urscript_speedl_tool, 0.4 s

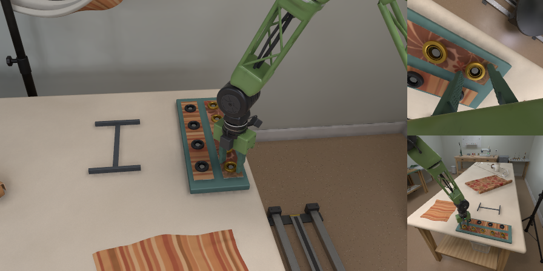R 109 749 802, 0 100 0, 77 0 -63, 51. Base. Camera 784, 2 62 78, 100 -4 0

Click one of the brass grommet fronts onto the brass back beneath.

speedl(in_tool([0.000, 0.000, -0.027, 0.00, 0.00, 0.00]), a=5)
rq_move(131)
set_base([0.000, 0.000, 0.000])
